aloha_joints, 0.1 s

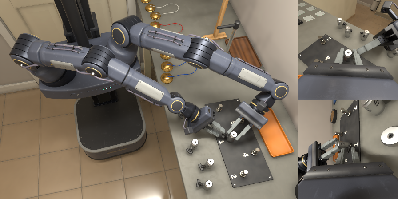R joints -55 93 -7 40 128 -5 118, 522 458 50, 53 69 -49, 2 -59 -81, 20. L joints 34 63 -47 39 77 102 56, 552 502 73, 39 -73 -56, -88 -47 0, 27. Torso joints 528. Camera 813 110 976, -48 11 -87, 25 97 -2
[0.585, 1.105, -0.814, 0.680, 1.342, 1.781, 0.972, 0.24, -0.967, 1.621, -0.128, 0.692, 2.231, -0.095, 2.056, 0.18, 0.528]

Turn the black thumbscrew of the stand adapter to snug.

[0.583, 1.109, -0.816, 0.682, 1.338, 1.774, 0.972, 0.00, -0.944, 1.618, -0.063, 0.694, 2.017, -0.110, 1.732, 0.18, 0.528]
